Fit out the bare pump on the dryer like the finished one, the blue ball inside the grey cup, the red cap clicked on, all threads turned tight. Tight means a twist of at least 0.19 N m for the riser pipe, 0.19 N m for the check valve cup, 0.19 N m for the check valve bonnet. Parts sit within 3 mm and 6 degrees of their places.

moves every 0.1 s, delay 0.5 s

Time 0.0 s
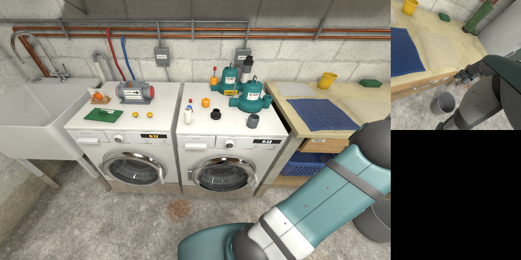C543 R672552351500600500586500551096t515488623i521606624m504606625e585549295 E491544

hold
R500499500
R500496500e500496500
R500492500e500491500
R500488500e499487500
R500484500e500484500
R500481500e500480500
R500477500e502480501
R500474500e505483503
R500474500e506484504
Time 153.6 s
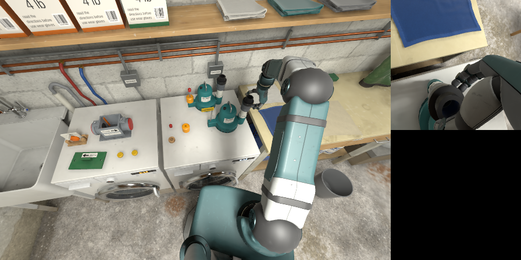C558 R581662407462580546551560439061t514507624i521583625m504583625e567562321 E515558

R498505503t508509499i498493499m500496500
R499505504499501500500t508506500i498496499m500498500
Rt504502500i499499500m500499500
hold
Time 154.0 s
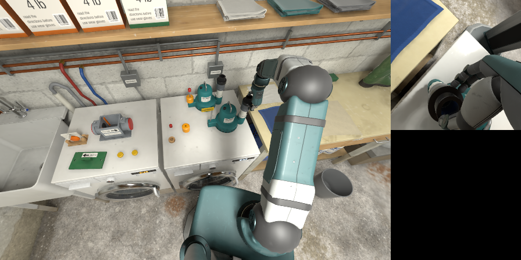C557 R580661406494579561509561421049t512517624i522579625m504582625e564560321 E515558

Rt503499500i499502500m500502500
Rt503492501i499509500m500508500
R499504503t503487501i499513500m500511500
Rt503487500i500512500m500510500
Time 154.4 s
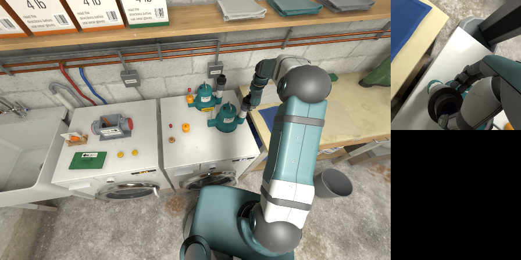C557 R580661406499579561501561421049t512515624i522578625m504581625e563560321 E515558

Rt502491500
Rt500497500i500502500
hold
hold
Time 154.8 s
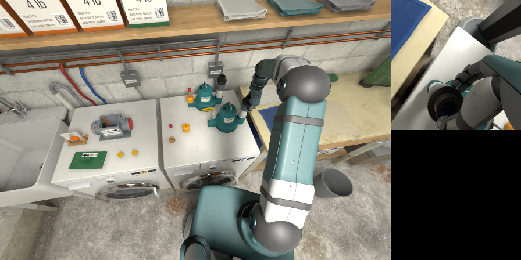C558 R580662406500580560501560420065t514507625i521587626m504588625e563560321 E515558

R500495500t500501500
R500489500
R500479500
R499471500500498500500t500503500i500497500m500497500
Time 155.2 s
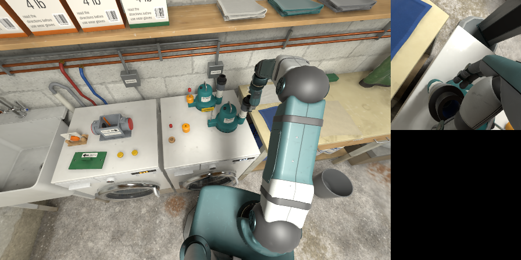C558 R580662406499580560501560420079t515499624i521593625m504593625e563561321 E515558

R496466499502492500500t500505500
R490467497503483499500t500502500i500498500
R481475495505471498500t500507500i500495500m500497500
R472486494507460497500t500499500i501500500m499500500
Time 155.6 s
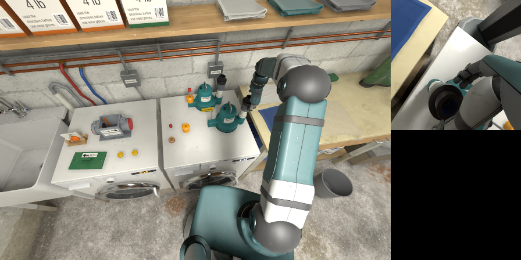C558 R580657406499580560501560420077t515501625i521593625m504593625e563559319 E515558

R466497494509452495500i500501500
R461504494509448493500m500501500
R459509494509446491500
R458512494509446490500
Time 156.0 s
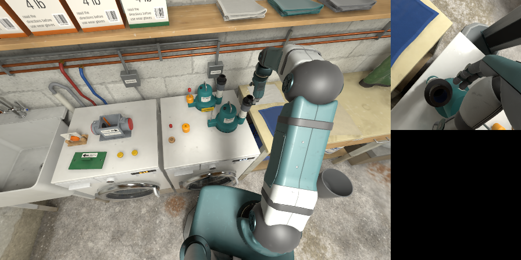C558 R575644405485577562521563426070t515505625i521589625m504590625e561551313 E515558

R457513495510446488500
R456514495510446487500
R455515495510446485500
R454517495510446484500
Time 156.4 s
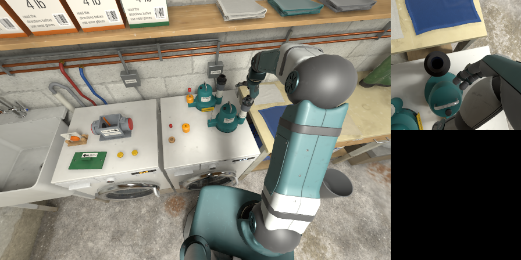C558 R558645402451573547568566468072t515503625i521590625m504590625e556545306 E515558

R454518494511446482500
R453519493512446481500
R453520492513447480500
R452521492514448479500
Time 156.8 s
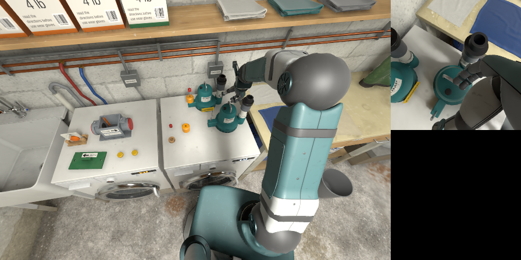C558 R542650399440578518579554529072t515503625i521590625m504590625e552544305 E515558

R453523490515448478500
R454525489516449477500
R455528488518449476500
R457531487519451476500
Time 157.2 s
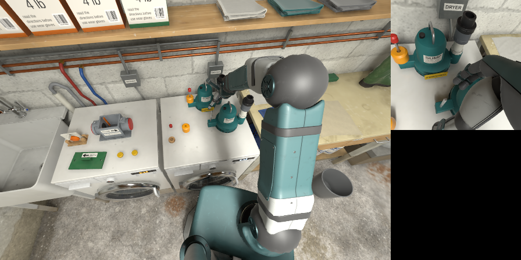C558 R524659395461592490542527587072t515503625i521590625m504590625e545546307 E515558

R460535487518456477500
R463539487516462480500
R469541489512472486500
R476539492508482491500
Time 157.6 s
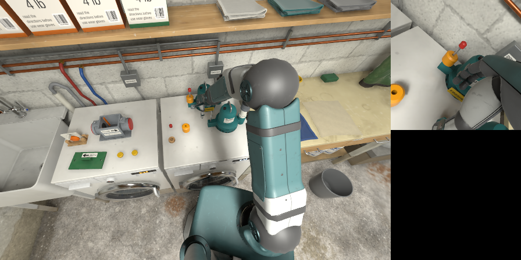C558 R507669391499600497473503596072t515503625i521590625m504590625e537549309 E515558

R485531495504491496500
R492521497502497499500
R496510498
R498503499500500500500
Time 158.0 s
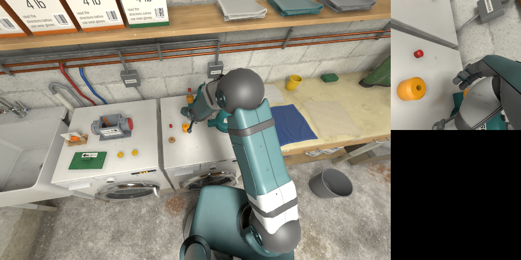C558 R492683388523593529423499563072t515503625i521590625m504590625e526557313 E515558

hold
hold
R499503502
R498508504
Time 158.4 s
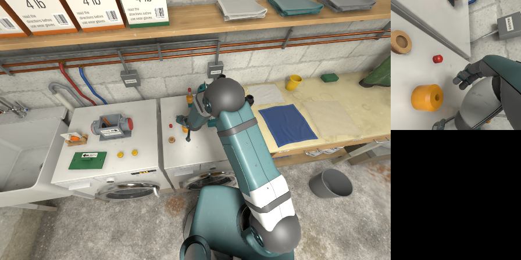C558 R487695386524590538416500554072t515503625i521590625m504590625e519567318 E515558

R497516505
R497521506
R498523504
R499520502
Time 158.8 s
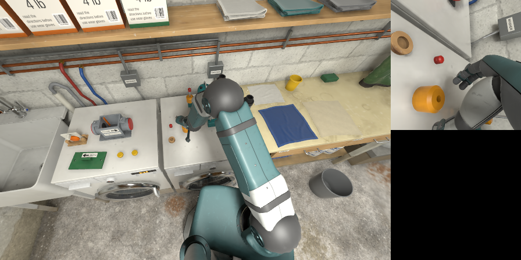C558 R486696386524590537415500553072t515503625i521590625m504590625e518568319 E515558

R500514500
R500508500
hold
R500501500
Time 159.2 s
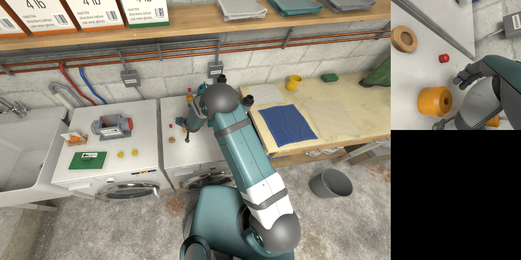C558 R485702388524590537416500554072t515503625i521590625m504590625e517573321 E515558

Rt500505500i500495500m500494500
Rt500511500i500489500m500488500
Rt500511500i500488500m500488500
Rt500510500i500488500m500488500
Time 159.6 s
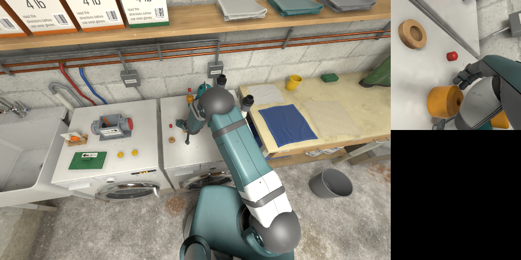C558 R485708389524590537416500554072t515503625i521590625m504590625e516579323 E515558

Rt500509500i500495500m500495500
Rt500503500i500495500m500496500
Rm500500499
Rt501509498i500492498m500497499
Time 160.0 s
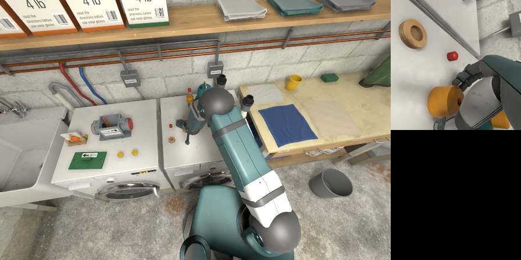C558 R485708389524590537416500554058t515510625i521583626m504582625e516579324 E515558

Rt501518497i500489498m500495499
Rt501519496i500489497
Rt501520496i499486497m500492499
hold
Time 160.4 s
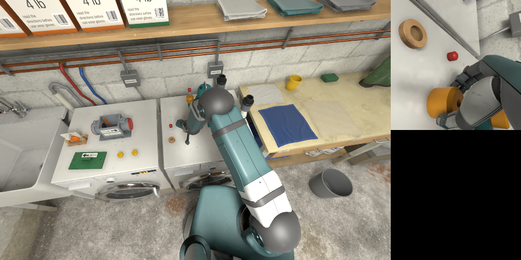C558 R485708389524590537416500554045t515515625i521576626m504575625e516579324 E515558

hold
R500495500
R501488500
R504477501
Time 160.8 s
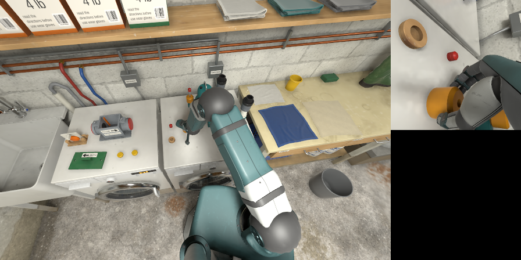C558 R485708389524590537416500554043t515517624i522575625m504575625e516579324 E515558

R509467502500502500500
R516459504500503500500
R523454505500504500500
R528454507501505500500
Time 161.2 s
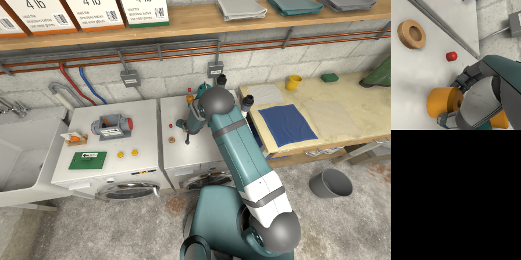C558 R485706389524590537416500554043t515517624i521575625m504574625e516578323 E515558

R533455509501506500500
R536457510500507500500
R538459510500507500500
R541464510500508499500
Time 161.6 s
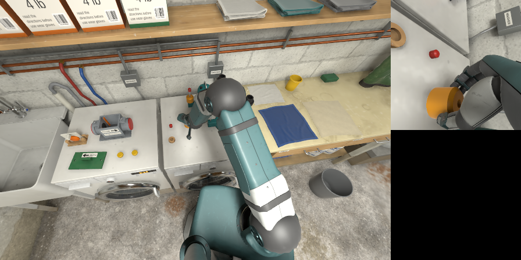C558 R490692390525590537417500556043t515517624i521575625m504574625e520568319 E515558

R543470511500508499500
R541481511500508500500
R535491510500507500500
R525500507500505500500
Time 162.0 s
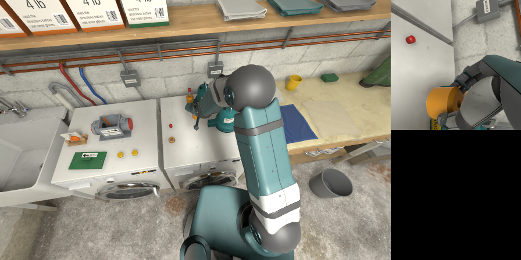C558 R503673393528589535423499563043t515517624i521575625m504574625e530554312 E515558

R515505504
R507504502
R503501501
R501500500500500500500
